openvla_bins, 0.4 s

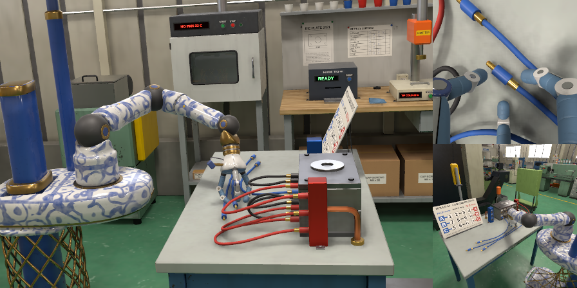R 67 182 1888, 10 97 -21, -7 22 97, 51, tips 0 -34 147, 28 16 146, -30 15 146. Base. Camera 1525, -6 -96 -26

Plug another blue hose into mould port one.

123 129 126 128 128 128 99 128 128 128 129 129 128 128 129 128 128 128 128
